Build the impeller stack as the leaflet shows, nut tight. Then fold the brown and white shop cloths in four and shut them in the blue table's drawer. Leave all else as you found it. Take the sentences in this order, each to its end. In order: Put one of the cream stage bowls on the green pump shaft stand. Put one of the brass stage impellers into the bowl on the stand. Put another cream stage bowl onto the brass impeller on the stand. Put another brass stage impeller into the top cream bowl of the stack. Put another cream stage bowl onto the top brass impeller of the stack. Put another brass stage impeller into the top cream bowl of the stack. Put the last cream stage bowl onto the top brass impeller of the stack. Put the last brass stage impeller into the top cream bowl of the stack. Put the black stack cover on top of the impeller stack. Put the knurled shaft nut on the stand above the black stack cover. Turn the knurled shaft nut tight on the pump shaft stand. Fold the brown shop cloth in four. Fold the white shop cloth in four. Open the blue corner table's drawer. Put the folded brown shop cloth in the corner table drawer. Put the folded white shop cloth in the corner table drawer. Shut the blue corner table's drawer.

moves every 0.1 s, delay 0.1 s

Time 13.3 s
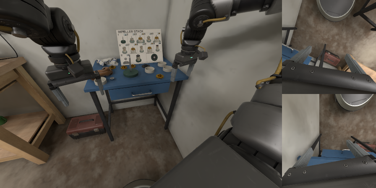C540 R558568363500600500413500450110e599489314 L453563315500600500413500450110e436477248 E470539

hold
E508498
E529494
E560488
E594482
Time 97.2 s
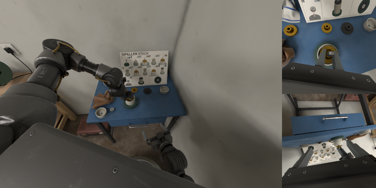C551 R522650303467547582407500462110e553643184 L484644363520584551594500465021e419554346 E518550

L500506500
L500506499
L500506500
L500506500
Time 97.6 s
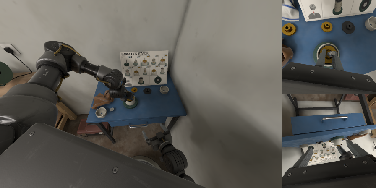C551 R522650303467547582407500462110e553643184 L484646363520584551594500465021e419556345 E518550

L500505500
L500505499
L500506500
L500506500
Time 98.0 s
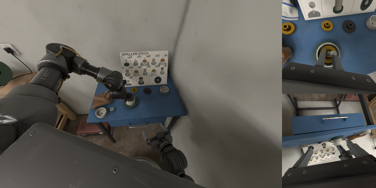C551 R522650303467547582407500462110e552643184 L484649363520584551594500465021e418558345 E518550

L500505500
L500504499
hold
L500500500
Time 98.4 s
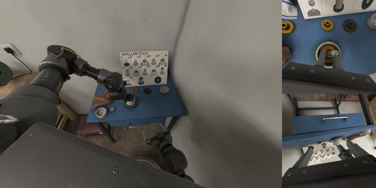C551 R522650303467547582407500462110e552643184 L484651363520584551594500465021e418560345 E518550

hold
hold
hold
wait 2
L500500499500500500511
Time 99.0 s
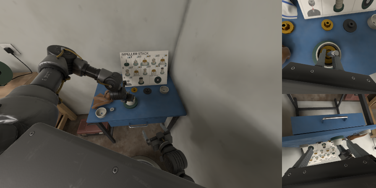C551 R522650303467547582407500462110e553643184 L484651363520584551594500465021e418559345 E518550

hold
hold
hold
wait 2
L500497500
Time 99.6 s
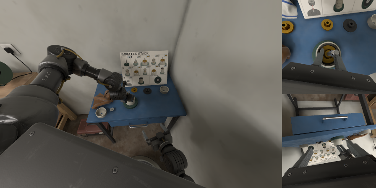C551 R522650303467547582407500462110e552643184 L484651363520584551594500465032e418559345 E518550

L500493498
L498486493
L495480487
L491477478
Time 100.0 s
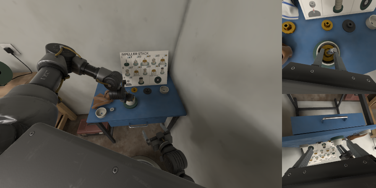C551 R522650303467547582407500462110e552643184 L483647361520584551594499465032e418557345 E518550

L489478471
L490483473
L493488481
L496494490
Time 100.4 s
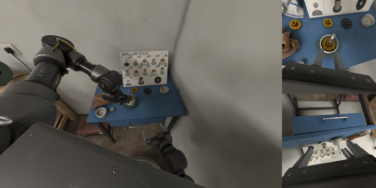C551 R522650303467547582407500462110e553643184 L479639351520583551593499464032e420551346 E518550

hold
hold
hold
L505500499500500501540
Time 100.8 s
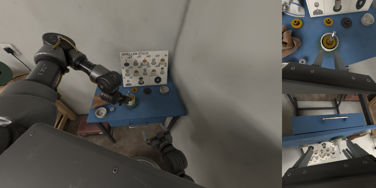C551 R522650303467547582407500462110e553643184 L479638349520584551594500465032e422549346 E518550

L512500498500500501540
L525500498500500500540e537494506
L535500498499500500540e547493506
L544501499499501500538e552494504
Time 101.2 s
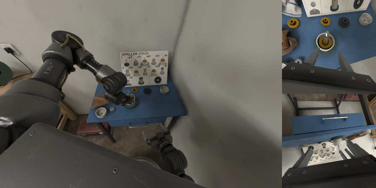C551 R522651303467547582407500462110e553643184 L485638349520584551594500465067e430548348 E518550

L548502503500502501500
L549503511500503500500
L547504519500503500500
L544506527500504500500
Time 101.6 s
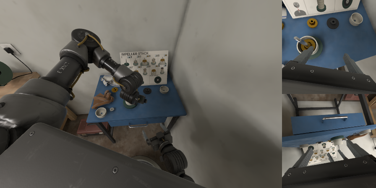C551 R522650303467547582407500462110e552643184 L506639352520584550592500462098e450547349 E518550

L542507532500505500500
L541508535500506499500e510510501
L542508536500506499500
L541508536501506499500
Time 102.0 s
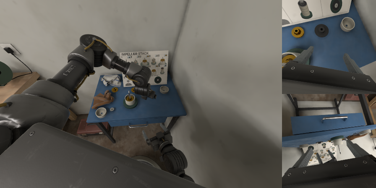C551 R522650303467547582407500462110e552643184 L521642364523584548590500456098e454551348 E518550

L541508536501506499500
L541507536500506499500
L541507536500506500500
L541507536501506500500
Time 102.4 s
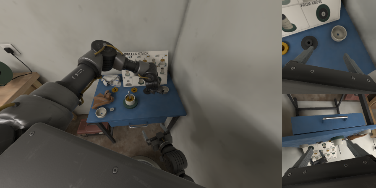C551 R522651303467547582407500462110e552643184 L538646378527585546586500449098e464556347 E518550

L540508535501505500500
L536507532501505499500
L531506528500504499500
L522504521500503499500
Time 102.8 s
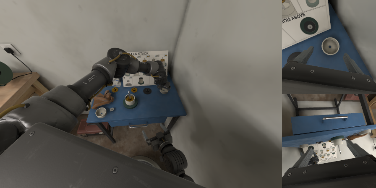C551 R522650303467547582407500462110e552643184 L554649391530584544582500443098e478562342 E518550

L514503513501502500500
L505501507
hold
hold
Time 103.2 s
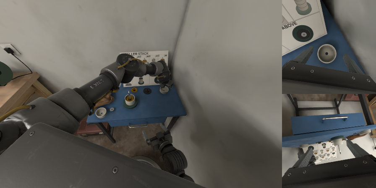C551 R522650303467547582407500462110e552643184 L559650396531584544581500441098e487566338 E518550

hold
hold
L501502500
L500505500
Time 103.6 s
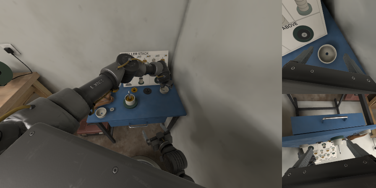C551 R522650303467547582407500462110e552643184 L559650396531584544581500441098e487566338 E518550

L500511501
L500515501
L500519501
L500520501
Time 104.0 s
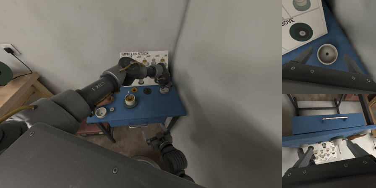C551 R522650303467547582407500462110e553643184 L559654396531584544581500441098e489569336 E518550

L500519501
L500518500
L499513500
L499510500
